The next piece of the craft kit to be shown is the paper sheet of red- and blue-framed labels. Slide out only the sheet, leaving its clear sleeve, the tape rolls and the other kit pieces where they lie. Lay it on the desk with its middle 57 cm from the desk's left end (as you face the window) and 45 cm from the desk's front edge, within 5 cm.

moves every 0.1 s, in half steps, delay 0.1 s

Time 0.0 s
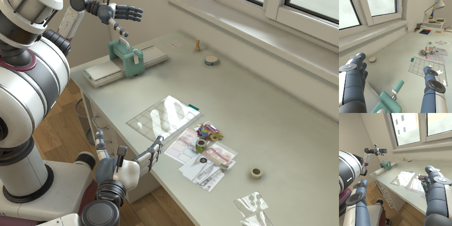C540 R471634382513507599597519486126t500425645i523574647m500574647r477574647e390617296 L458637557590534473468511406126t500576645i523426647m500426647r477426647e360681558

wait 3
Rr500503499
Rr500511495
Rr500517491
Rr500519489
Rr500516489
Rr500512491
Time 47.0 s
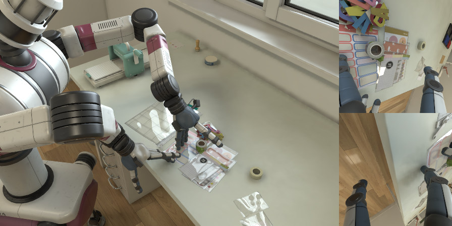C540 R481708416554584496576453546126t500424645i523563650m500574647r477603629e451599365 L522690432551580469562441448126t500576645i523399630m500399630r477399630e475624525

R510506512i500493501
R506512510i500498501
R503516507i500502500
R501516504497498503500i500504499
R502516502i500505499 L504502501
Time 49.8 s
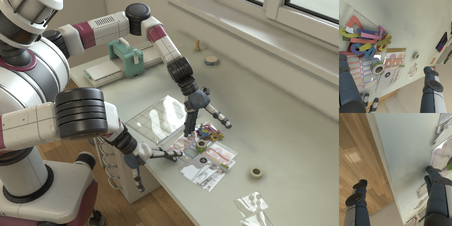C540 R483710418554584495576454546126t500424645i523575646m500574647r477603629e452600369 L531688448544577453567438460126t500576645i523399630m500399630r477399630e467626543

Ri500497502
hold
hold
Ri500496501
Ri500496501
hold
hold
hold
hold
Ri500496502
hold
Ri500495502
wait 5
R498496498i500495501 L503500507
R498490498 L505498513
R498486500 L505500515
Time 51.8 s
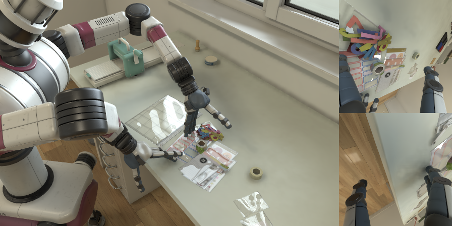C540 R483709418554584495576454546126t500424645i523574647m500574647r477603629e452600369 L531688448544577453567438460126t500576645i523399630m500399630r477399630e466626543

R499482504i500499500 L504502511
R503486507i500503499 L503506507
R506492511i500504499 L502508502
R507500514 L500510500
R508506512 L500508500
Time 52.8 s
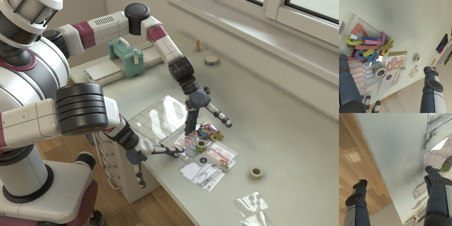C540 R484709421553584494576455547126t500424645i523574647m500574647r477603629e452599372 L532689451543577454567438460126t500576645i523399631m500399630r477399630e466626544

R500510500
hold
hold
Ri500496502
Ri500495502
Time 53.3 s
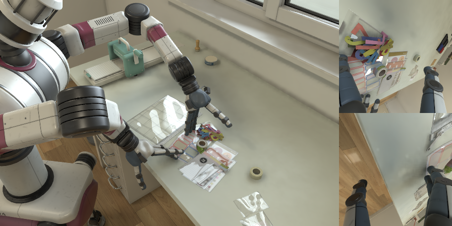C540 R484710421554584495576454546126t500424645i523577645m500574647r477603629e452601372 L532689451543578454567438459126t500576645i523399631m500399630r477399630e466626544

Ri500494503
hold
Ri500493503
Ri500492503
Ri500492503
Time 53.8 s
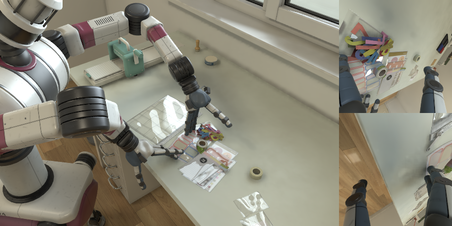C540 R484710421554584495576454546126t500424645i523577645m500574647r477603629e452601372 L532689451543578454567438459126t500576645i523399631m500399630r477399630e466626544

Ri500491503
hold
Ri500491504
Ri500490504
hold
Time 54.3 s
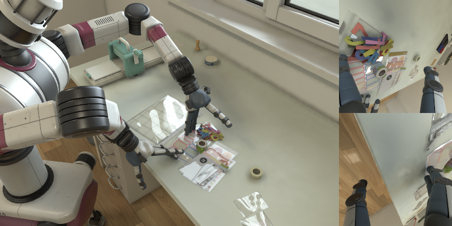C540 R484710421554584495576454546126t500424645i523576646m500574647r477603629e452601372 L532689451543578454567438459126t500576645i523399631m500399630r477399630e466626544

hold
Ri500489504
hold
Ri500488504
hold
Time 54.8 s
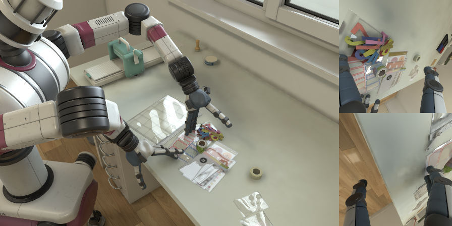C540 R484710421554584495576454546126t500424645i523576646m500574647r477603629e452601372 L532689451543578454567438459126t500576645i523399631m500399630r477399630e466626544

Ri500488504
Ri500488504
hold
Ri500488504
hold
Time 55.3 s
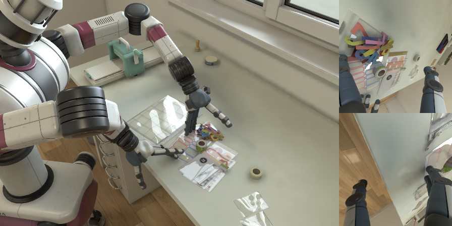C540 R484710421554584495576453546126t500424645i523575646m500574647r477603629e452601372 L532689451543577454567438459126t500576645i523399631m500399630r477399630e466626544

hold
Ri500487504
hold
hold
R499508496
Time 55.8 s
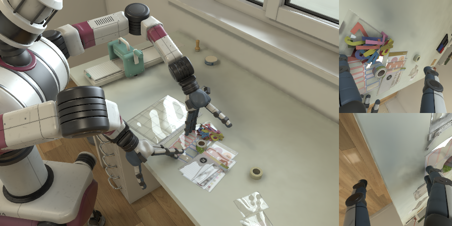C540 R484710421554584495576453546126t500424645i523574646m500574647r477603629e452601371 L532689451543577454567438459126t500576645i523399631m500399630r477399630e466626544

R497510495
R495510493
R494510490i500486505
R492508488
R490508488i500484506
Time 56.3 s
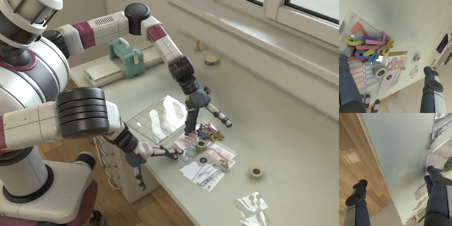C540 R484710420555584496575453546126t500424645i523577645m500574647r477603629e452601371 L531689451543577454568438460126t500576645i523399631m500399630r477399630e466626544

Ri500483506
R497506495i500482506 Li500500499
Li500499499
Ri500481506 Li500499499
Ri500481506
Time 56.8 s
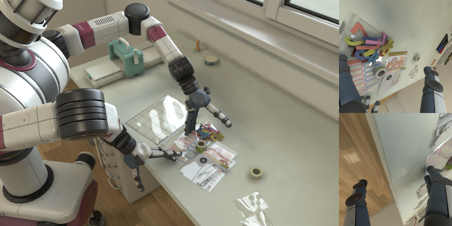C540 R483710419555584496575453546126t500424645i523576646m500574647r477603629e452601370 L531689451543577454567438460126t500576645i523399630m500399630r477399630e466626544

hold
Ri500480506
Li500499500
Ri500480506 Li500500501
Ri500480506
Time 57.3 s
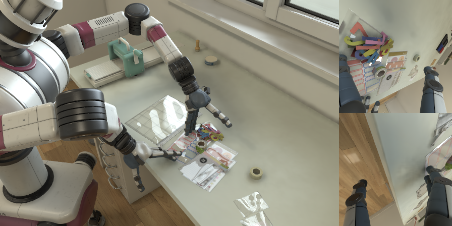C540 R483710419555583496575453546126t500424645i523575646m500574647r477603629e452601370 L532689451543577454567438460126t500576645i523399630m500399630r477399630e466626544

hold
Ri500479506 Li500495495
L502500498500500502500i500495495
L505494497503500505500
Ri500479506 L505494489507502508500i500495495
L503498478512502509500
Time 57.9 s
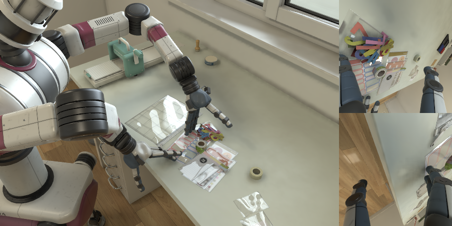C540 R483710419555583496575453546126t500424645i523575646m500574647r477603629e452601369 L532689451542578455569440459126t500576645i523398630m500399630r477399630e466626543

R498510498i500479506 L501506476512502511500i500497497
L501514478512502513500i500499499
L501518486
L502516492503500505500
L500514500i500499499
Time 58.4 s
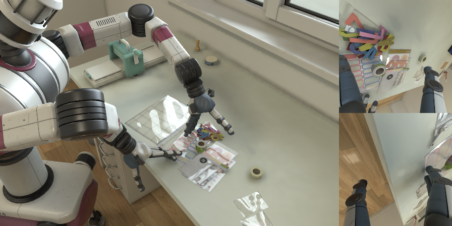C540 R483710419555583496575452546126t500424645i523574646m500574647r477603629e452601369 L532691446534586461573450453126t500576645i523397629m500399630r477399630e471624534

L500512500
hold
hold
R497510495 L502504500
R495510493
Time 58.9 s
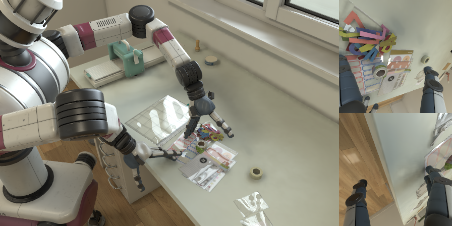C540 R483710419555583496575452546126t500424645i523574646m500574647r477603629e452601369 L532693446533586462573451453126t500576645i523397629m500399630r477399630e471625534

R494510490
R492510490
R494510490i500478507
R495510493
Ri500477507
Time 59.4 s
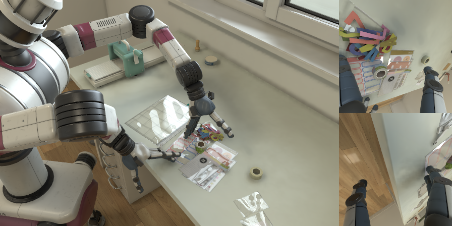C540 R482710417555583496575453546126t500424645i523576646m500574647r477603629e452601368 L532693446533586462573451453126t500576645i523397629m500399630r477399630e471625534

hold
Ri500476507
Ri500475507 Li500495495
Ri500475506
hold
Ri500475506 Li500501500
Li500503503
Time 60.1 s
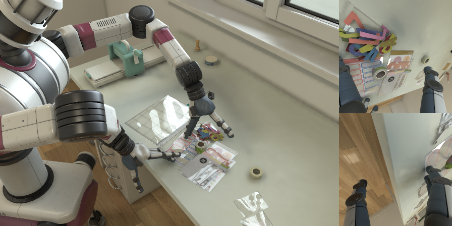C540 R482710417555583496575452546126t500424645i523574646m500574647r477603629e452601368 L532693446533586462573451453126t500576645i523393625m500399630r477399630e471625534

Li500506505
hold
Li500505505
Li500505505
Li500506506
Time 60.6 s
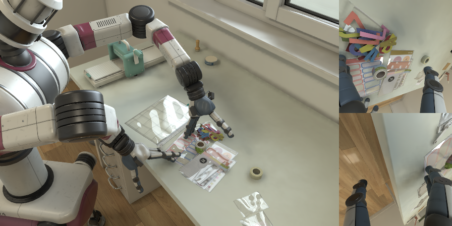C540 R482710417555583496575452546126t500424645i523574647m500574647r477603629e452601368 L532693446533586462573451453126t500576645i523398629m500399630r477399630e471625534

hold
Li500499499
Li500495495
L500496498498500498500
L500488500497500495500
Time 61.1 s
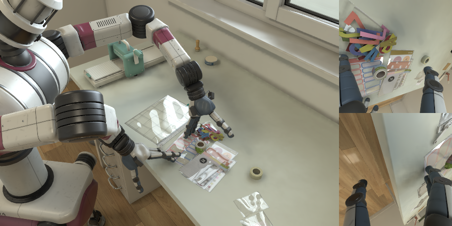C540 R482710417555583496575452546126t500424645i523574647m500574647r477603629e452601368 L532693446533586462573451453126t500576645i523399631m500399630r477399630e471625534

L498484498i500499498
L497488493i500502501
L496498489i500502502e501506496
L498504491i500501502
L499510496
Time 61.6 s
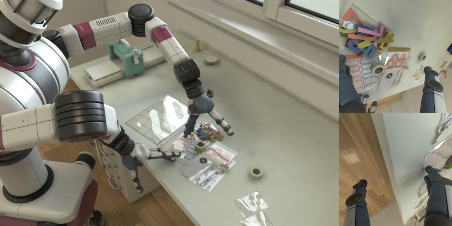C540 R482710417555583496575452546126t500424645i523574647m500574647r477603629e452600368 L531690444535585461572449453126t500576645i523398629m500399630r477399630e471624534

Ri500477506 L500512498
L502514498
L505512497i500499499
L503510497
L502508498i500499499
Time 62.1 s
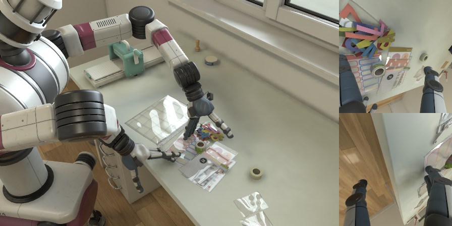C540 R482710417555583496575452546126t500424645i523574647m500574647r477603629e452600368 L531692444535585461572449453126t500576645i523398629m500399630r477399630e471626533

Li500499499
hold
hold
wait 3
R497512495
R495514493i500478507
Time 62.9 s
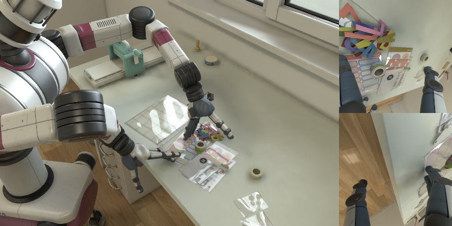C540 R482710417555583496575452546126t500424645i523574647m500574647r477603629e452601368 L531692444534586461572450453126t500576645i523397629m500399630r477399630e472626533

R494514490
R492512488i500476507
hold
Ri500473507
hold
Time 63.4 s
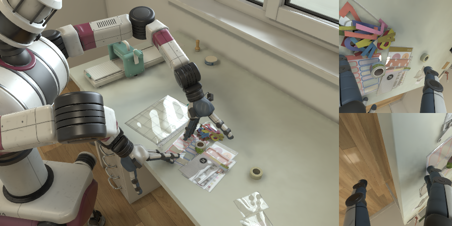C540 R481710416555583496575452546126t500424645i523577646m500574647r477603629e452601367 L531692443534586461573450453126t500576645i523397629m500399630r477399630e472626533

Ri500472507
Ri500472507
Ri500472507
Ri500471507
hold
Ri500471507
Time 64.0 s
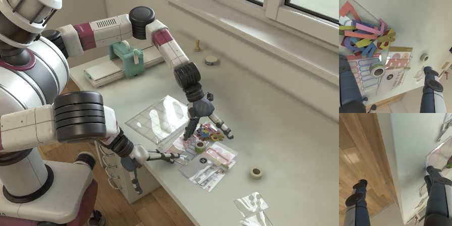C540 R481710416555583496575452546126t500424645i523576646m500574647r477603629e452601367 L531692443535585461573450454126t500576645i523397629m500399630r477399630e472626533

Ri500470507
hold
R493512492
R494512490 L502508502
Ri500469507
hold
R497512495i500470506 Li500497497
Ri500470506 Li500495495
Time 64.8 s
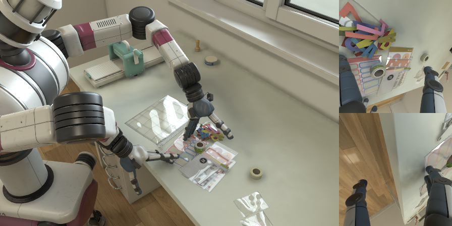C540 R480710415556583497575452546126t500424645i523574646m500574647r477603629e452601367 L531693444535585461573449453126t500576645i523397629m500399630r477399630e471626533

hold
hold
hold
Ri500472506
hold
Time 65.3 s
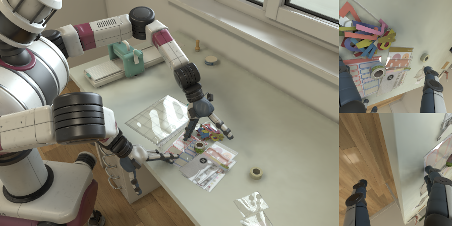C540 R480710415556583497575452545126t500424645i523573647m500574647r477603629e452601366 L531693443535585461572449453126t500576645i523393625m500399630r477399630e471626533

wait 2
R498512498i500473507 L502496500498500498500
R498508498 L504488501i500501501
L505486497497500495500i500503503
R498508498i500474506 L502490492497500495500i500504504
R498508498i500475506 L502498492i500505504
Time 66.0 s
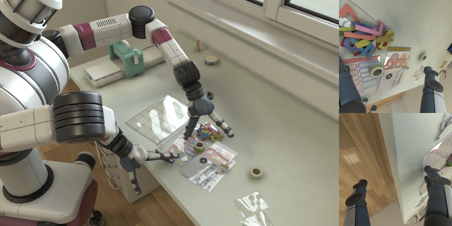C540 R480709415556583496575452546126t500424645i523572648m500574647r477603629e451600366 L531691443536584460571447454126t500576645i523394626m500399630r477399630e471625534

Ri500476506 Li500504504
Ri500478505 L502504498
hold
Ri500480505
Li500499499
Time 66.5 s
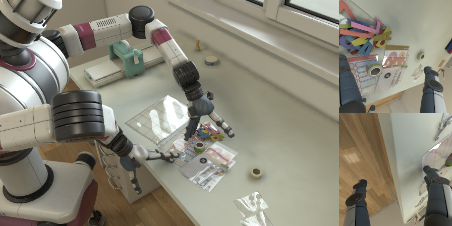C540 R480709416555583496575452546126t500424645i523570648m500574647r477603629e451599367 L532690442537583459571446454126t500576645i523398630m500399630r477399630e471625533

Ri500481504
Ri500482504 Li500498498
Ri500483504
hold
Ri500484504
L500500500496500499500
Ri500485504 L497494503488498499500
Ri500485504 L497494505486498499500
Ri500486504 L501502504
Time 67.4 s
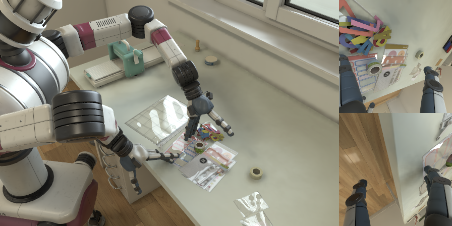C540 R480709415555583496575453546126t500424645i523571647m500574647r477603629e451599367 L531689443538581455571443458126t500576645i523399630m500399630r477399630e470626535

L500510500
Ri500487504 L500512500
L500512500498500500500
R498508498i500488504 L502512500
L502514500i500495495
